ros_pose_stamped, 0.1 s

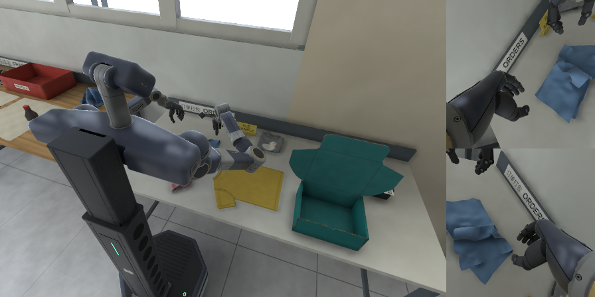R 595 -108 114, 1 1 -100, 89 46 1, 36, tips 15 22 124, 21 72 125, 4 73 125, -12 73 122, -28 75 109. L 592 143 127, 0 -1 -100, -88 48 -1, 33, tips 15 -23 124, 21 -71 125, 4 -71 125, -13 -73 121, -28 -75 109. Base. Camera -417 -473 923, 72 22 -66, 33 -94 4
right_pose: {position: {x: 0.5947, y: -0.1079, z: 0.1135}, orientation: {x: 0.519, y: 0.855, z: 0.005, w: 0.001}}
right_gripper: {position: 0.0357}
right_thumb: {thumb_x: 0.0146, thumb_y: 0.0216, thumb_z: 0.1243}
right_index: {index_x: 0.0212, index_y: 0.0720, index_z: 0.1255}
right_middle: {middle_x: 0.0040, middle_y: 0.0727, middle_z: 0.1251}
right_ring: {ring_x: -0.0124, ring_y: 0.0732, ring_z: 0.1216}
right_little: {little_x: -0.0276, little_y: 0.0753, little_z: 0.1094}
left_pose: {position: {x: 0.5921, y: 0.1434, z: 0.1274}, orientation: {x: 0.511, y: -0.859, z: 0.003, w: 0.000}}
left_gripper: {position: 0.0332}
left_thumb: {thumb_x: 0.0150, thumb_y: -0.0229, thumb_z: 0.1242}
left_index: {index_x: 0.0211, index_y: -0.0708, index_z: 0.1252}
left_middle: {middle_x: 0.0039, middle_y: -0.0715, middle_z: 0.1247}
left_ring: {ring_x: -0.0128, ring_y: -0.0734, ring_z: 0.1214}
left_little: {little_x: -0.0276, little_y: -0.0752, little_z: 0.1094}
base: {forward: 0.0000, left: 0.0000, turn_left: 0.000}

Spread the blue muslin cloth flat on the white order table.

right_pose: {position: {x: 0.6086, y: -0.1044, z: 0.1000}, orientation: {x: 0.556, y: 0.831, z: 0.007, w: 0.003}}
right_gripper: {position: 0.0362}
right_thumb: {thumb_x: 0.0143, thumb_y: 0.0214, thumb_z: 0.1243}
right_index: {index_x: 0.0212, index_y: 0.0717, index_z: 0.1255}
right_middle: {middle_x: 0.0040, middle_y: 0.0729, middle_z: 0.1251}
right_ring: {ring_x: -0.0124, ring_y: 0.0737, ring_z: 0.1216}
right_little: {little_x: -0.0276, little_y: 0.0752, little_z: 0.1094}
left_pose: {position: {x: 0.6028, y: 0.1254, z: 0.1109}, orientation: {x: 0.548, y: -0.837, z: 0.004, w: -0.003}}
left_gripper: {position: 0.0359}
left_thumb: {thumb_x: 0.0150, thumb_y: -0.0211, thumb_z: 0.1246}
left_index: {index_x: 0.0211, index_y: -0.0720, index_z: 0.1253}
left_middle: {middle_x: 0.0039, middle_y: -0.0724, middle_z: 0.1248}
left_ring: {ring_x: -0.0128, ring_y: -0.0740, ring_z: 0.1214}
left_little: {little_x: -0.0275, little_y: -0.0756, little_z: 0.1094}
base: {forward: -0.0002, left: 0.0000, turn_left: 0.000}
